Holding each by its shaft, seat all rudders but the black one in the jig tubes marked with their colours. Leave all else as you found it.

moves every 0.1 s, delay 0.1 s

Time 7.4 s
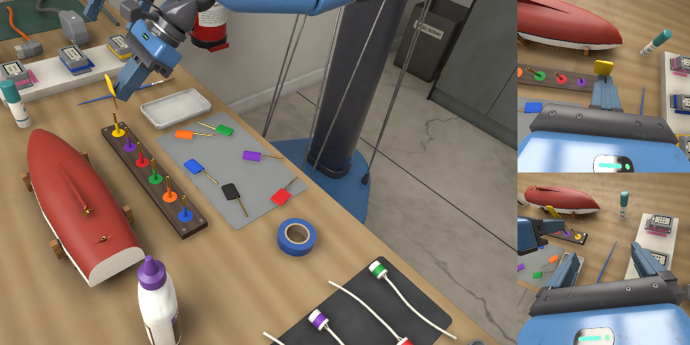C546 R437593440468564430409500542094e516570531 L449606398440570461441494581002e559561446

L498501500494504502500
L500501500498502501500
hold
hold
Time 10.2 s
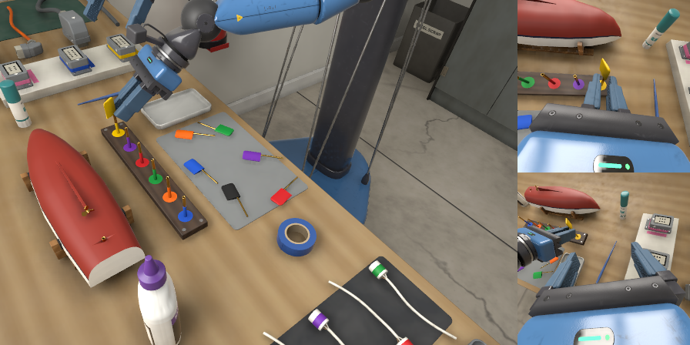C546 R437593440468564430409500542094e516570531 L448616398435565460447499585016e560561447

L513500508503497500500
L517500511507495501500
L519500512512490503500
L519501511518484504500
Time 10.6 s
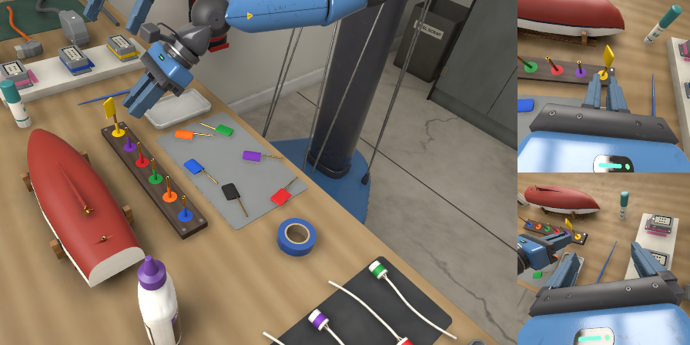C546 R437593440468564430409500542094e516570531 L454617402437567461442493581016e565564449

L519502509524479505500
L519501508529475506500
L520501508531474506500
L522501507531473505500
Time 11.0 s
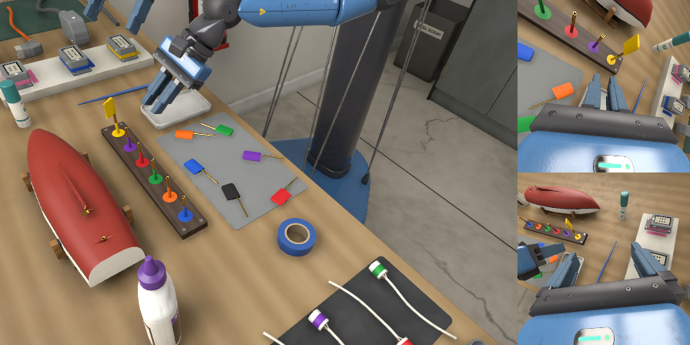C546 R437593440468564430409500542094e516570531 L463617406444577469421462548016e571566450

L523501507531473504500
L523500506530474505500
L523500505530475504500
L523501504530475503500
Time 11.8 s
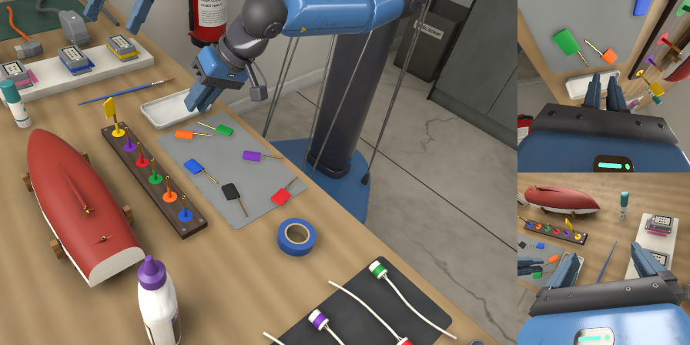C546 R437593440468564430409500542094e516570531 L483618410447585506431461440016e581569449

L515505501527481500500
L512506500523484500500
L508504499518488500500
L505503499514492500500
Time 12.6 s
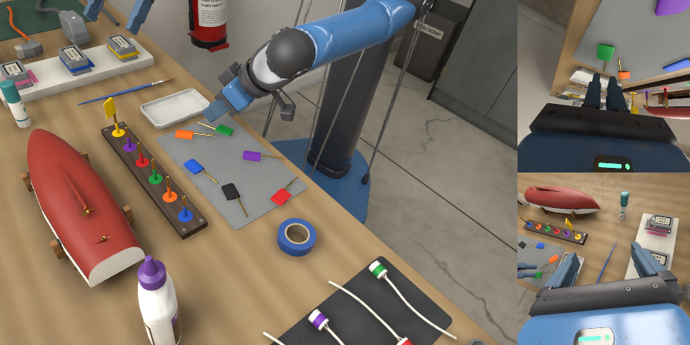C546 R437593440468564430409500542094e516570531 L490621409442577528457500410016e584569446

hold
hold
L499505501
L498512501
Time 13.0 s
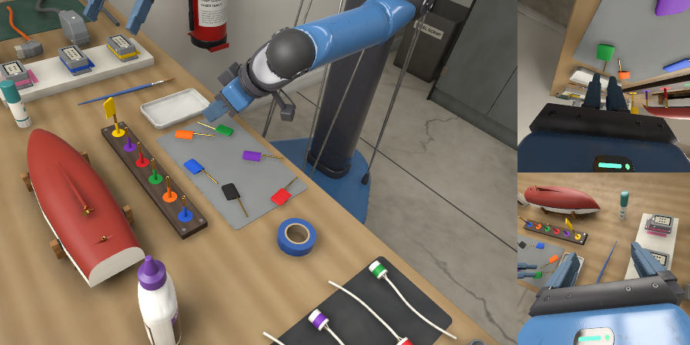C546 R437593440468564430409500542094e516570531 L490621410442577528457500410016e584569446

L498515501
L499514501
L499511501
L499507501
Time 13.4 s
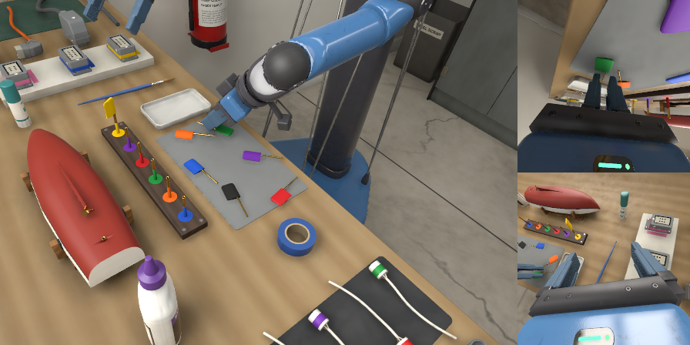C546 R437593440468564430409500542094e516570531 L490628410442577528457500410016e583568446

L500503501
hold
hold
L500502501500500500484
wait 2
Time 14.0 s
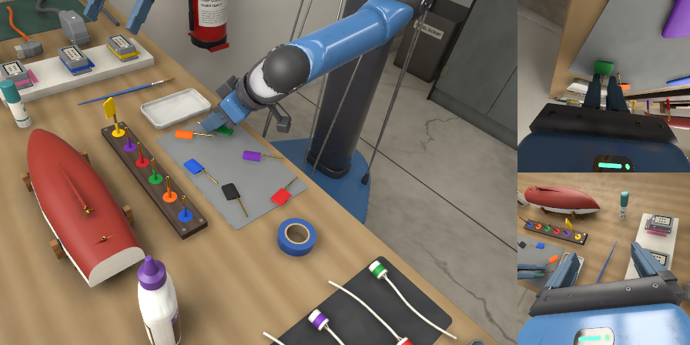C546 R437593440468564430409500542094e516570531 L489628410442577528457500410016e582568446

hold
L500502500
hold
L500499500
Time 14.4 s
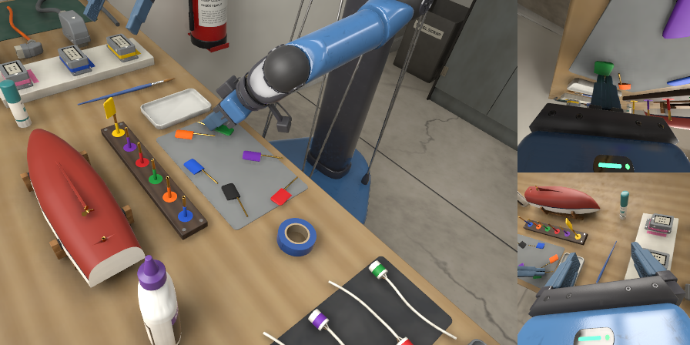C546 R437593440468564430409500542094e516570531 L490628410442577528457500410002e582568446

L500493500
L499484500
L500479500
L501483501
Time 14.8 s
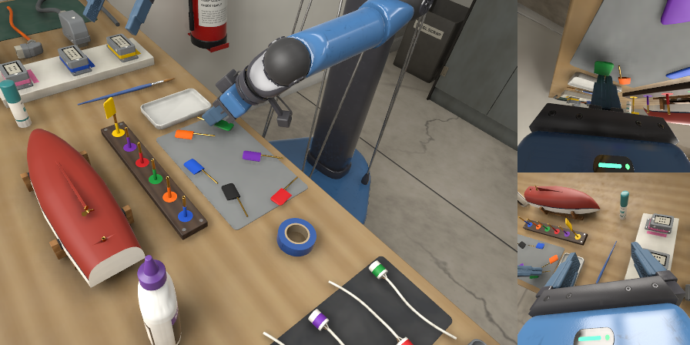C546 R437593439468564430409500542094e516571531 L489624410442577528457500410002e583569446

L501492501
L500498500
hold
hold
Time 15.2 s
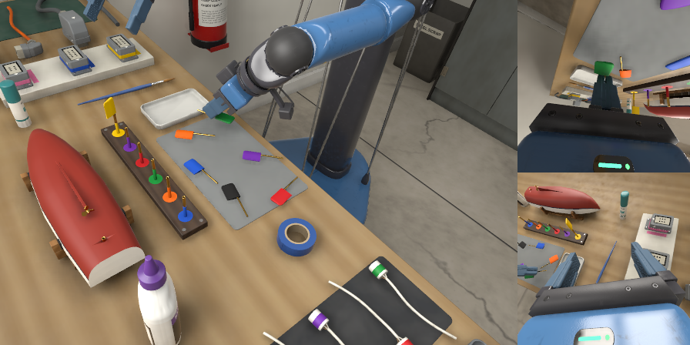C546 R437593440468564430409500542094e516570531 L490620410442577528457500410002e583569447

hold
L500499500501498499500
L500499499503494498500
L500499497506489498500
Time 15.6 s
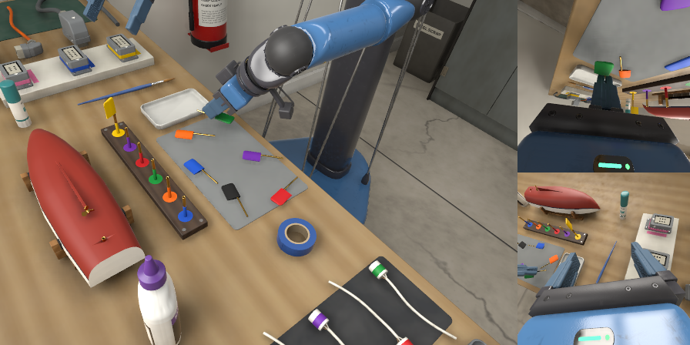C546 R437593440468564430409500542094e516570531 L490620410442577527459502409002e583569447

L500499496509485497500
L499497495513479496500
L498496493516474495500
L497496492519469494500
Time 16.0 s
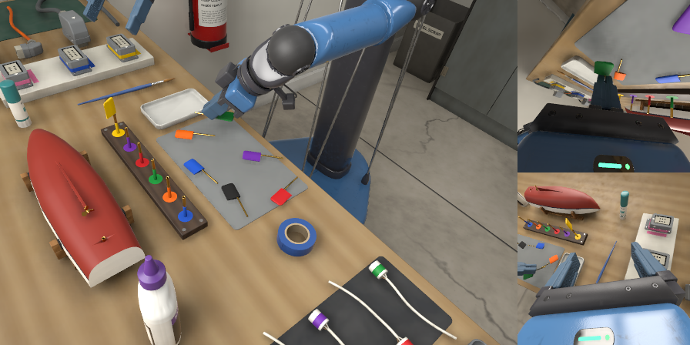C546 R437593440468564430409500542094e516570531 L489620408440576524486519403002e584569447

L497495490522466494500
L495493488523465495500
L494492486523464496500
L493492484524464496500
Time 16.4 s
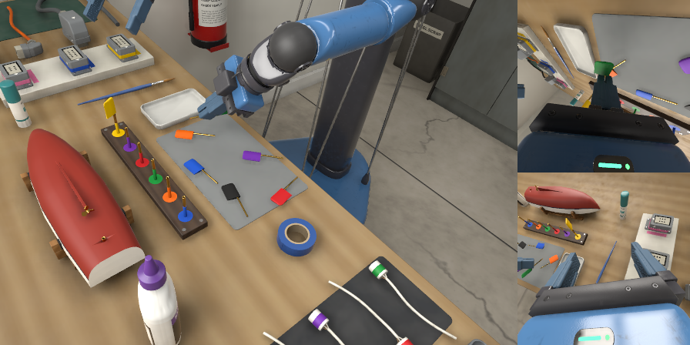C546 R437593440468564430409500542094e516570531 L487617403436575517536548420002e584569447

L492492483525465497500
L492492483525465498500
L492492483525465499500
L491492481525465500500
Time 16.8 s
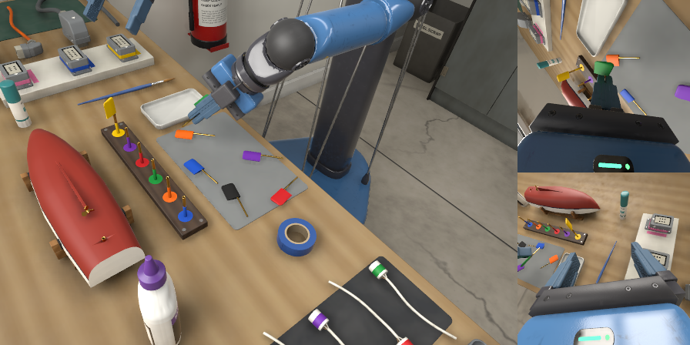C546 R437593440468564430409500542094e516570531 L483613395432573508571568480002e582568444

L491492480525465501500
L492492479525466501500
L492491478526467502500
L492491478527466503500
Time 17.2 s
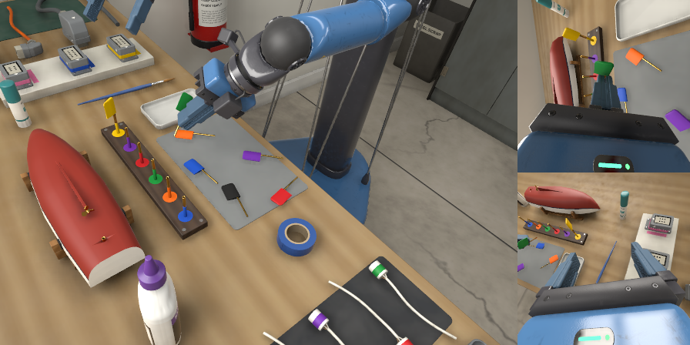C546 R437593440468564430409500542094e516570531 L480610387430571501567565535002e579567442

L493492478526466504500
L494493479526467505500
L494494480527468506500
L494496482525470506500
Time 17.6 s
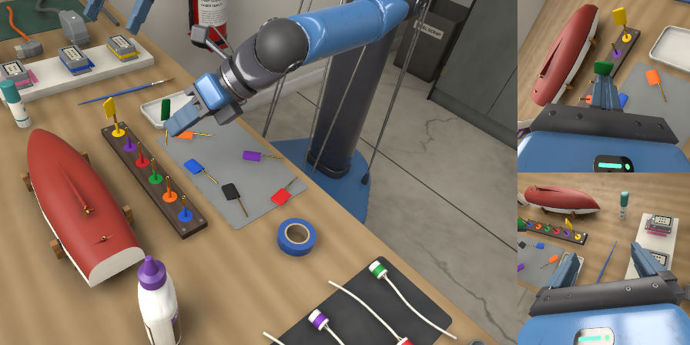C546 R437593440468564430409500542094e516570531 L476607377427568493532543584002e576565438

L495498484522474505500
L495499486519478505500
L494501489516481505500
L495502492512486504500
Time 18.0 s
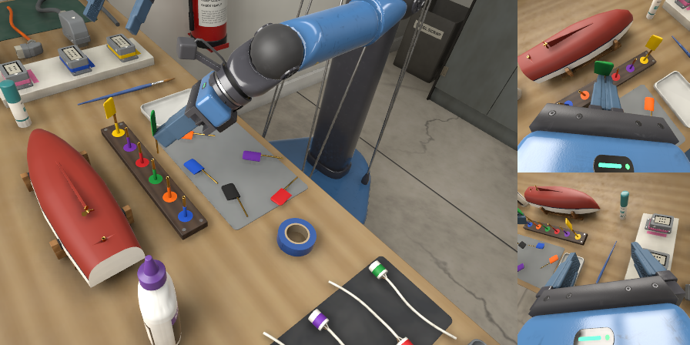C546 R437593440468564430409500542094e516570531 L474607371426566488495513599002e574564435

L496501494509490503500
L498501497506493502500
L499501499
L500500500501499500500
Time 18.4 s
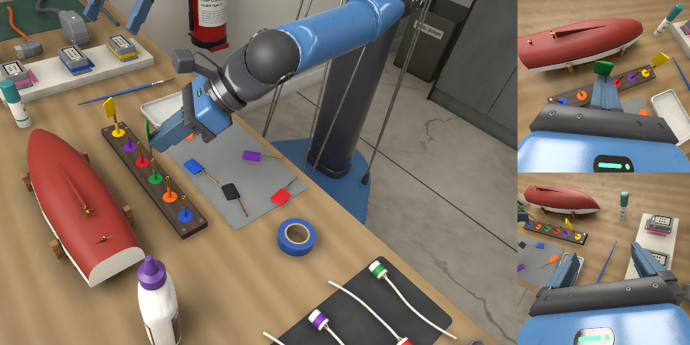C546 R437593440468564430409500542094e516570531 L472607368425565485481500598002e572563433

hold
hold
hold
L500501500
L500503501
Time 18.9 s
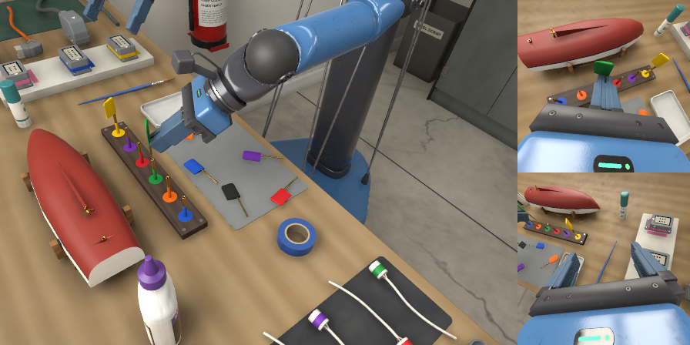C546 R437593440468564430409500542094e516570531 L472607368425565485480500598002e572563433

L500505501
L500506500
hold
hold
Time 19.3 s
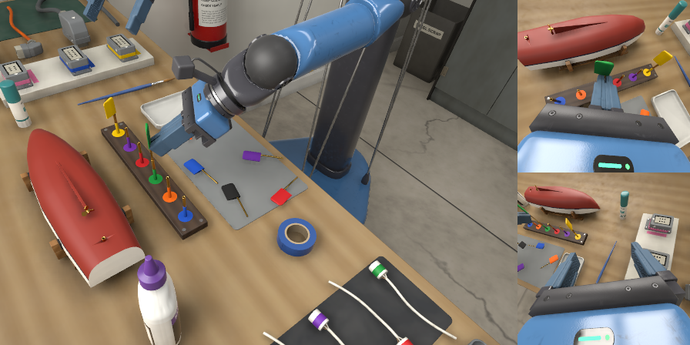C546 R437593440468564430409500542094e516570531 L472610368425565485480500598002e572563433

L500500500
hold
L500501500
L500505500
L501509500
L501512500
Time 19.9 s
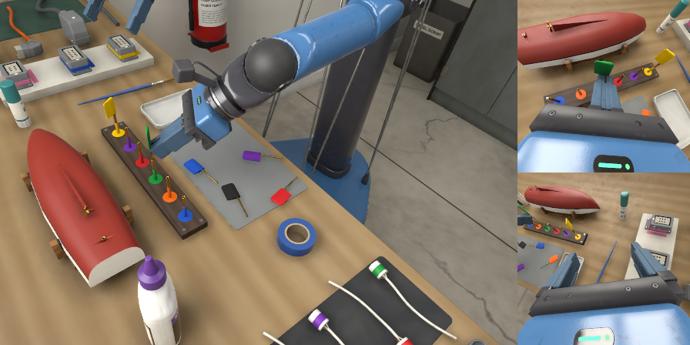C546 R437593440468564430409500542094e516570531 L472611368425565485480500598002e572563433

L500513500
L500509500
L500505500500500500514
hold
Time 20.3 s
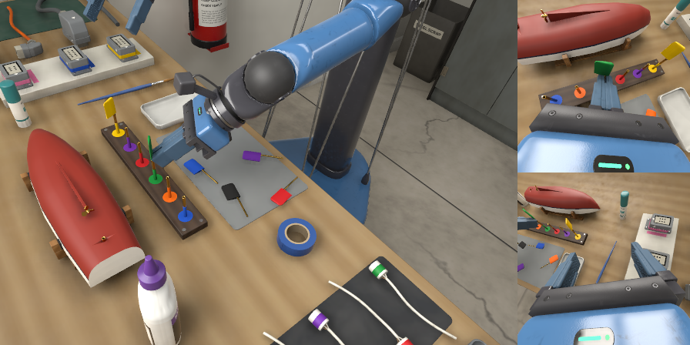C546 R437593440468564430409500542094e516570531 L472616368425565485480500598002e571562433

hold
hold
hold
hold
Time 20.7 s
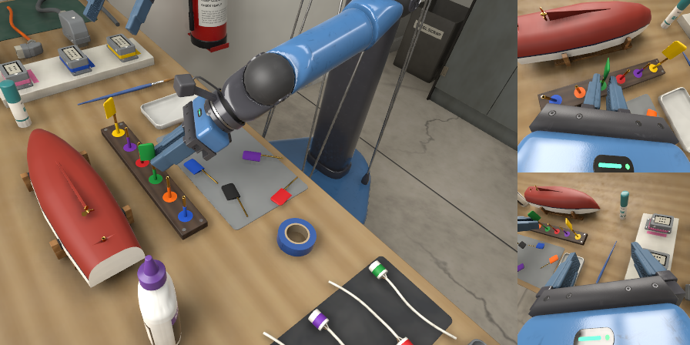C546 R437593440468564430409500542094e516570531 L472616368425565485480500598016e571562432

hold
hold
L504500501
L508500502500500499500
L518500503502500497500
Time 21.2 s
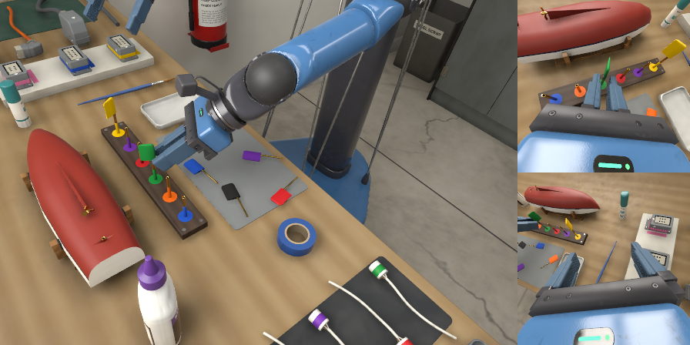C546 R437593440468564430409500542094e516570531 L473616369425565485480500598016e572563433

L527500504504501494500
L535502505508502488500
L541502504511501482500
L546503502513499477500
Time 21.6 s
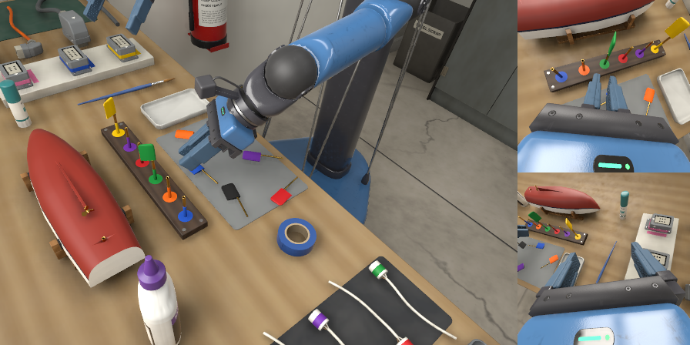C546 R437593440468564430409500542094e516570531 L486617370435576492481494598016e576564435

L548503502514498474500
L548503502513496472500
L548502502512494471500
L548503502512492470500
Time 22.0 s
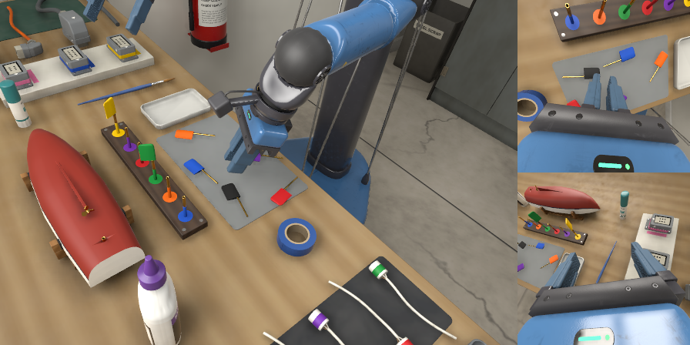C546 R437593440468564430409500542094e516570531 L507618371469595506472485595016e575563431

L546504502511490470500
L540505502509489469500
L532505502507488470500
L523504502505489474500
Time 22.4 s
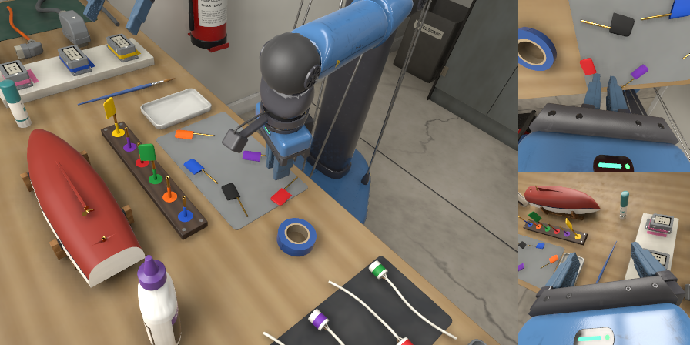C546 R437593440468564430409500542094e516570531 L527621371515597520449491586016e568557422

L515502501504491480500
L507501501502495487500
L502500501501498493500
hold
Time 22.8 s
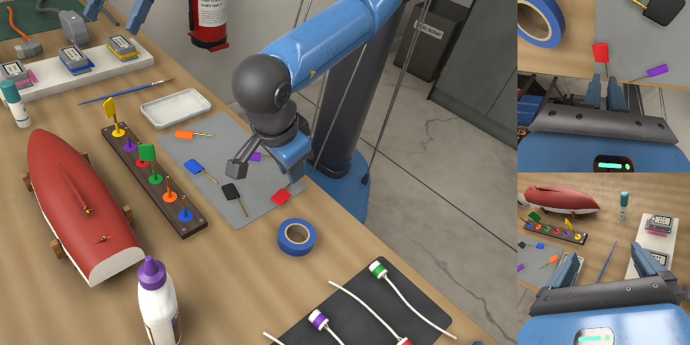C546 R437593440468564430409500542094e516570531 L531622372533591525441499581016e562551417

hold
L501506500500499500500
L501512501
L502515502
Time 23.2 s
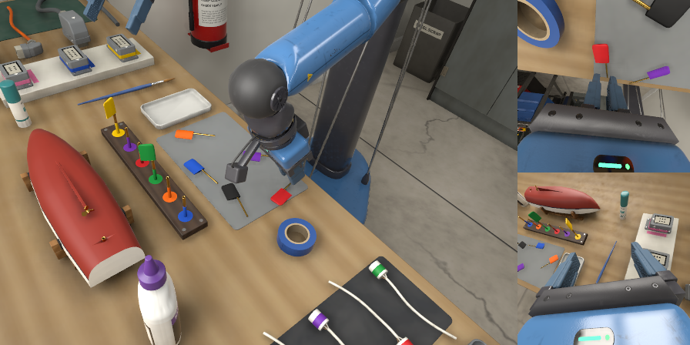C546 R437593440468564430409500542094e516570531 L531623372534590526440500580016e561550416

L501515502
L501511502
L501507501
hold
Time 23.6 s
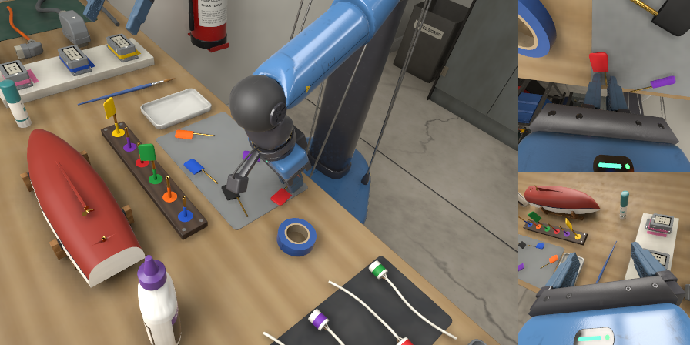C546 R437593440468564430409500542094e516570531 L531629372534590526440500580016e560549415

L501502500500500500484
hold
hold
hold
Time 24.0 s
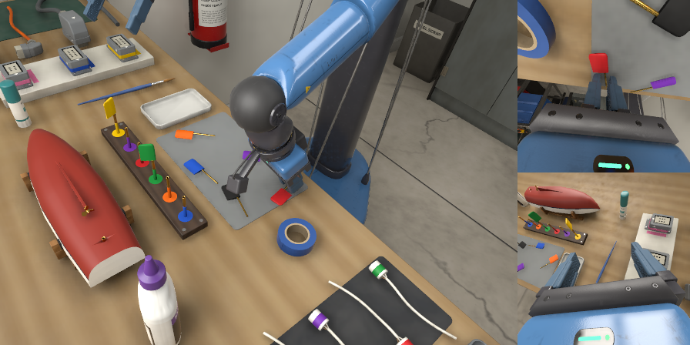C546 R437593440468564430409500542094e516570531 L531629372534590526440500580016e560549414

hold
L500502501
L500501501
L501496501
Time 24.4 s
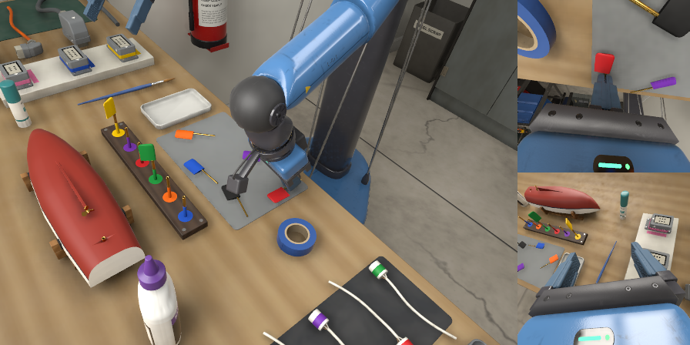C546 R437593440468564430409500542094e516570531 L531629372534590526440500580002e560549415

L501489501
L500481500
L500479500
L500487501
